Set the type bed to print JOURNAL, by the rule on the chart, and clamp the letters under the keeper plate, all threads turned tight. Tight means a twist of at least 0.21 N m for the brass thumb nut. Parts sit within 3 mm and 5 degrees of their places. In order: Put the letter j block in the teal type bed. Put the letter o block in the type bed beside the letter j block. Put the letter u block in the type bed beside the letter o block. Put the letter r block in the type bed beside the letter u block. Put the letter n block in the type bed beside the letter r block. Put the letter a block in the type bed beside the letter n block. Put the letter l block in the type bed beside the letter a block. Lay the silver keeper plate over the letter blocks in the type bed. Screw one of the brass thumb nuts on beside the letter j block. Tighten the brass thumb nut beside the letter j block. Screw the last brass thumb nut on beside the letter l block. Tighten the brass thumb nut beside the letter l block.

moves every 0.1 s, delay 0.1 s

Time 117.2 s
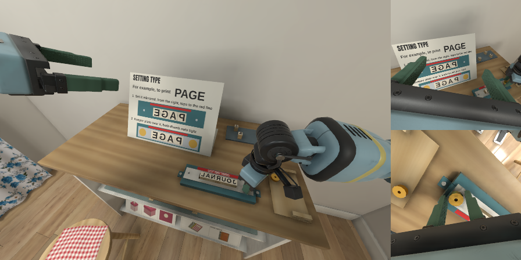C541 R544606302501600500432500426035e617554279 L453522322558536573573516434110e375563269

R500500500500494500500
R500500500500519500500e499497501
R500500500501540500500
R500500500501553501500
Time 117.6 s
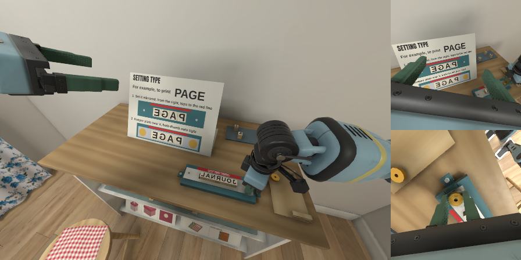C541 R544606302500600500436500423027e617554279 L452522321558536573573516434110e375563269

R500500500502559501496
R500500501502560500500e501502500
R501500501501560501500
R501500501501559501500
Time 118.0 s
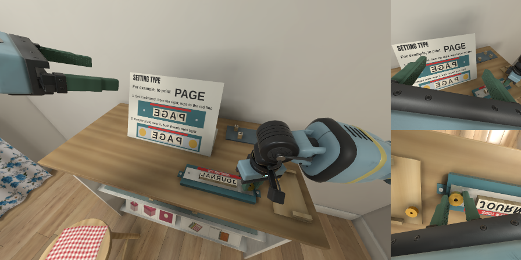C541 R544606302500600500400500496027e617555279 L452522321558536573573516434110e375563269

R501500501502559500500
R501500501502560500500e500501500
R501500501502560501500
R501500500502560501500
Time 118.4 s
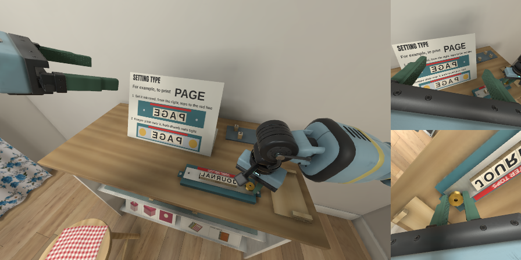C541 R544606302500600500433500575027e617556279 L452522321558536573573516434110e375563270

R501500500502559500500
R501500500502559500500e500501500
R501500500502560500500
R501499500502560501500
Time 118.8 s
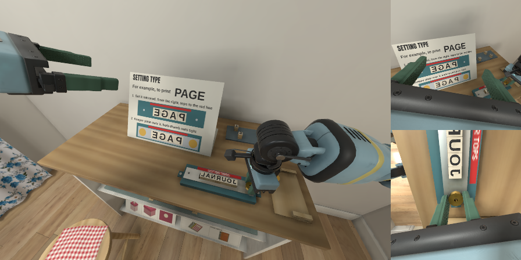C541 R544606302500600500516500599027e617557278 L452522321558536573573516434110e375563269

R501499500501559501500
R501499500501559500500e499502500
R501500500501560500500
R500500500502560500500
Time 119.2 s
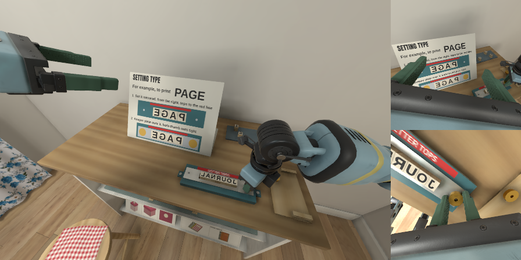C541 R545607302500600500591500540027e617560278 L453522321558536573573516434110e375563269

R500499500502559500500e498502501
R500499500501559501500
R500499500501560501500
R500499500501560501500
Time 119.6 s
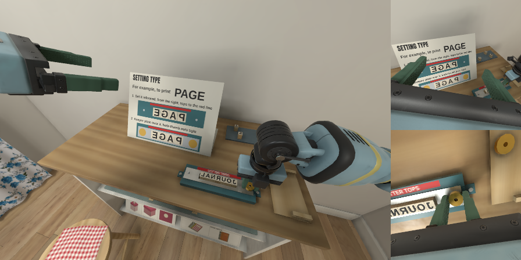C541 R545607302500600500594500465027e616561278 L452522321558537573573516434110e375563269

R500500500502559501500e499502500
R500500500502557500500
R500500500501547500500
R500500500501534501500
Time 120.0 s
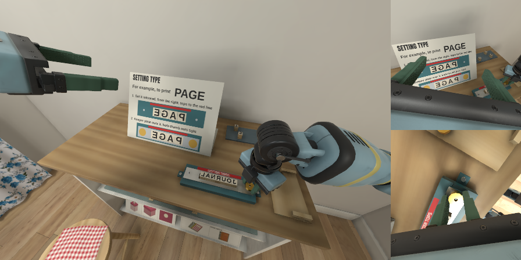C541 R545606302501600500524500403027e616563278 L452522321558536573573516434110e375563270

R500499500501519501500
hold
hold
hold
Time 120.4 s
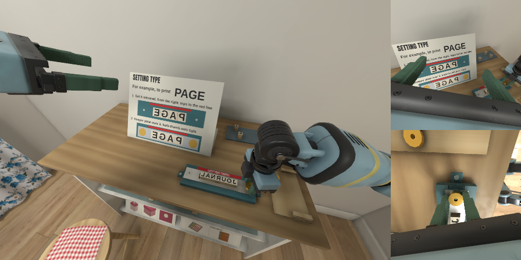C541 R545606302500600500501500400027e616564277 L452522321558536573573516434110e375563269

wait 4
R500499500500488500510
R500499500500473499508
R500499500499458499500
R499500500499447499500e501493501
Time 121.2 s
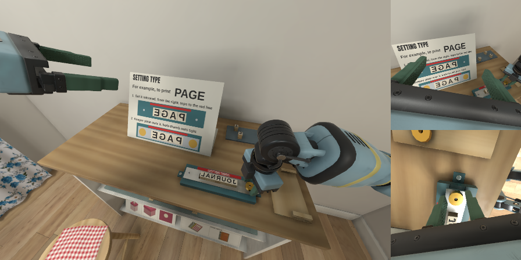C541 R545606302500600501528500404035e616563278 L453522321558536573573516434110e375563270

R500500500499442499500
R500500500499440499500
R500501500498440499500
R500500500498441499500
